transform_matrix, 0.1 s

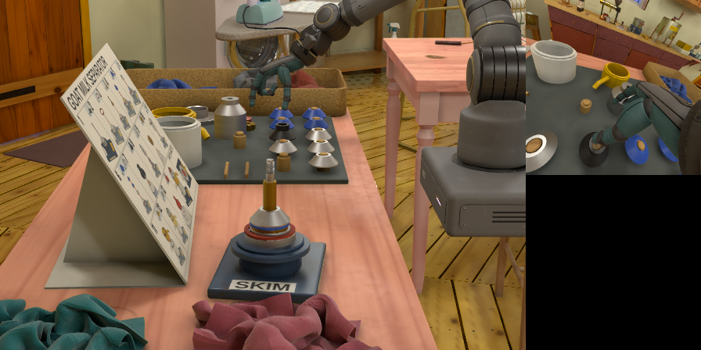R 472 -274 917, 18 36 -91, 90 -44 0, 43, tips 13 1 105, 13 77 105, 5 37 62. Base. Camera 466 1541 1343, 1 -95 -31, -100 -1 0
matrix: 0.405 0.896 0.181 0.472 0.819 -0.444 0.363 -0.274 0.405 0.001 -0.914 0.917; gripper: 0.043; thumb: 0.013 0.001 0.105; index: 0.013 0.077 0.105; middle: 0.005 0.037 0.062
base: 0.000 0.000 0.000

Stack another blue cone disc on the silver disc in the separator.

matrix: 0.482 0.849 0.215 0.448 0.777 -0.528 0.344 -0.343 0.406 0.002 -0.914 0.906; index: 0.013 0.078 0.105
